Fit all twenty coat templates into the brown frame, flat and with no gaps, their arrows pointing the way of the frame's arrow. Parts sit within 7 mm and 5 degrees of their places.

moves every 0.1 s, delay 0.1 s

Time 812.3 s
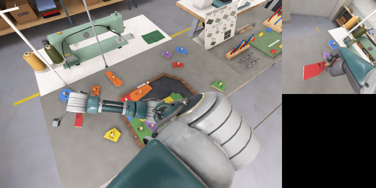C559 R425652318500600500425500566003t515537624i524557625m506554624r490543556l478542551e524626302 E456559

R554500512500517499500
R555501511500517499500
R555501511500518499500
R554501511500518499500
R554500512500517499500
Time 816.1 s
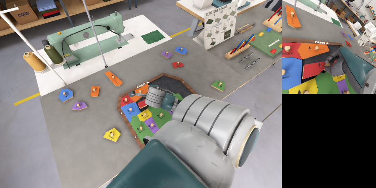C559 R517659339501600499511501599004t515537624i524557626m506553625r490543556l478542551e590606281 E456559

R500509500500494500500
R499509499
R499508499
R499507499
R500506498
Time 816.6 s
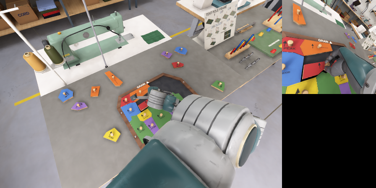C559 R517664339501600499506501600003t515537624i524557626m506553625r490543556l478542551e591606280 E456559

R500504497
R500502495
R500501494
R500500494
R499501496
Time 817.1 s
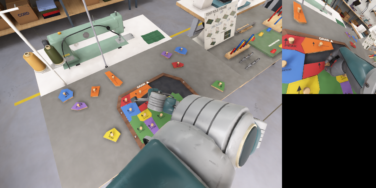C559 R517665337501600499506501600004t516537624i524557626m506553625r490543556l478542551e591606278 E456559

R500502498t502508498i499492497m500501500
R500502499t502509497i498491496m500500499
Rt502510497i498490496
Rm500499500
hold
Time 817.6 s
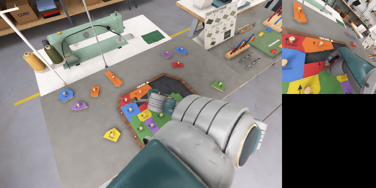C559 R517666337501600499506501600005t515536625i524558626m506554624r490543556l478542551e591606278 E456559

hold
Rt501505499i499495499
R499501499t499500500i499500500m500500499
Rt500499500i500501500m500501500
R500502499t500499500i500502500m500502500
Rt501498500i500502500m500503500
R500500499t500497500i500504500m500504500
R500491499t500492500i500509500m500510501r500498504l500498502e504495505
R499480499i500509500r500499503l500499503e505493508
R496473500500499500500t500496500i500504500r500498507l501498506e504493510
R491473500500498500500i499500500r500499504e500496512
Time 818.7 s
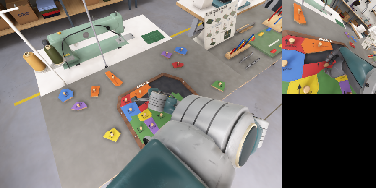C559 R517661336500600499506501600023t515528624i524567626m506565625r490542559l478541554e592604280 E456559

R480478501500496500500i500498500r500500504l500500503
R469486503500493499500t500501500r500500502l500500502
R457494504500490499500r500500502
R448498505500488500500
R444499506500487501500r500499501l501500501
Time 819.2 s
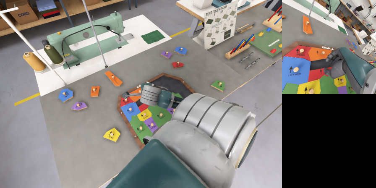C559 R499653338501600499492501600022t515529624i524565626m506566625r490541565l478539559e580611291 E456559

R444499506500487501500r500499501
R444500505500487500500
R444500505500487500500r500500501
R444500505500487501500e457509520
R445499505500487501500
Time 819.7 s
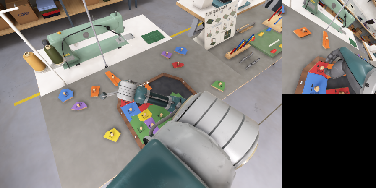C559 R473653342502600499471501596022t515529624i524565626m506566625r490540566l479539559e557620302 E456559

R445499505500487501500
R445499505500487501500
R445499504500487501500
R445499505500487501500
R444500505500487501500
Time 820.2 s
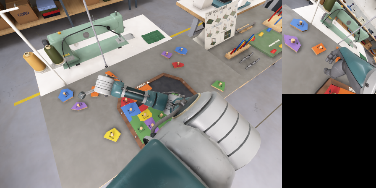C560 R444653345502600499449502586022t515529624i524565626m506566625r490540566l479539559e533621309 E456559

R444500505500488501500
R445500504500488501500
R445499505501487501500
R445499505500487501500
R445500505500487501500
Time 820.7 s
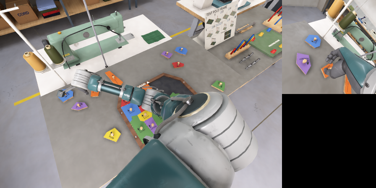C560 R415653348502600499430502572022t515529624i524565626m506566625r490540566l479539559e509616314 E456559

R445503505500487501500
R446505505500488501500
R452508504500490502500
R461510503500491502500
R474511502501494501500
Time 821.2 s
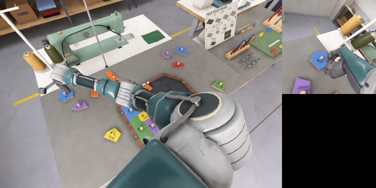C560 R386656352501600498416502554022t515529624i524565626m506566625r490540566l479539559e485603313 E456559

R484508500501496501500
R494506499
R499502499
hold
hold
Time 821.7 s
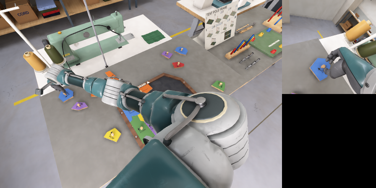C560 R382659352501600499414501551022t515529624i524565626m506566625r490540566l479539559e479599311 E456559

hold
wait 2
R502499498
hold
R502499498
hold
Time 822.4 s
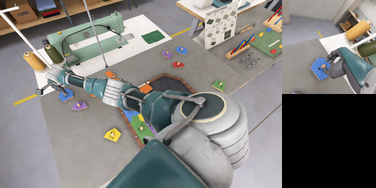C560 R382659352501600499414501551022t515529624i524565626m506566625r490540566l479539559e480600311 E456559

hold
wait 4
R500503499
R500508499
R499512499
R499514498
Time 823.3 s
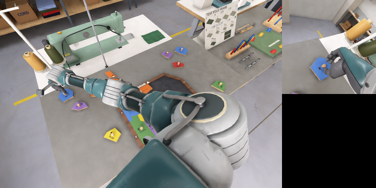C560 R382661352501600499414501551022t515529624i524565626m506566625r490540566l479539559e479599310 E456559

R500513498
R501512498t500503500i500496500m500497500e494494500
R501507498t500505500i500494500m500495500e495493502
R501504499t500505500i500494500m500495500e495494501
Rt500505500i500494500m500494500e496496500
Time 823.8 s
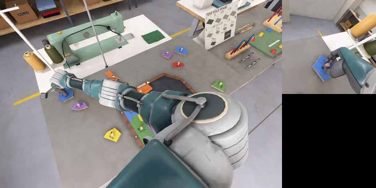C560 R382667352501600499414501551014t515532625i524561626m506562626r490540566l479539559e477598310 E456559

Rt500505500i500494500m500495500
R501499499t500505500i500494500m500494500
Rt500500499m500494500
Ri499499499m500497499
Rt500508498i498495498r500500499
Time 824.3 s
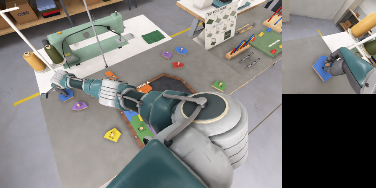C560 R382667352501600499414501551006t515534625i525555626m506554626r490540566l479539559e477597310 E456559

Rt501514497i498495498m500499498r500500497l500500498
Rt501513497
R501498498t501511497i499494498m500497498r500500497l500500497
R501492498t501509497i499493498m500496498r500500497
R501485498r500500497l501501498
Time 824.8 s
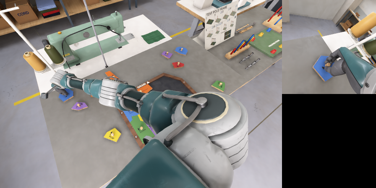C560 R382667352501600499414501551004t515536625i524555626m506556625r490540563l479540557e478598311 E456559

R504476499500501500500r500500497l501501498
R509471499500503500500
R520472501500506500500t502510497m500495498r500501497l500500498
R531478503500510499500t502511497l500500498
R544487506500515499500t502512496i498493497m500494497r500501498l500500498
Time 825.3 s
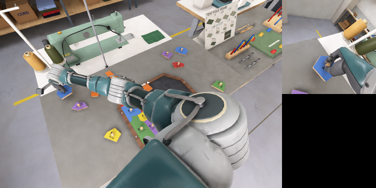C560 R388655353500600499417501556004t515536624i525555626m506556625r490541559l479540554e489603316 E456559

R553494507500518500500t502513496r500501498l500501498
R557499508500520500500m499494497
R557500508500520499500r499501499
R557501508500520499500r499501499
R557501508499520499500e542510501
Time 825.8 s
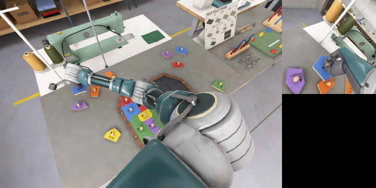C560 R415652357500600500440500580003t515537624i525555626m506555625r490542556l478541551e513613318 E456559

R558500508499520499500e541508501
R558500508500520499500e539506498
R557501508500520499500e538505496
R557500508500520499500
R557501508500520499500
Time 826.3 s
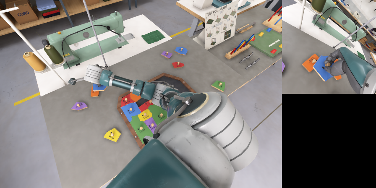C560 R447652362500600500476500597003t515537624i525555626m506555625r490542556l478541551e534616317 E456559

R557501508500520499500
R557501508500520499500
R557500508500520500500
R558500508500520500500e535494494
R558500509500520499500e534492494
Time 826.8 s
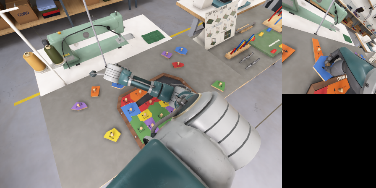C560 R474652366499600500508500600003t515537624i525555626m506555625r490542556l478541551e552616312 E456559

R557500509500520499500e531492493
R556500508500520499500e530493491
R556500508500520499500e529492491
R557499508500520500500t502511497m500495498r500501500
R557499508500520500500t502510497m500496498
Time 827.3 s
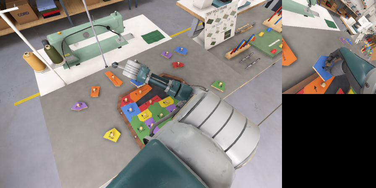C560 R507653372500600500546500589003t515537624i525555626m506555625r490543556l478541551e568611307 E456559

R557500507500519499500t502511496m500495498
R556502508500519499500t502512496i497492497
R555504508500519499500
R549507507500518500500e514495491
R540509505500514500500
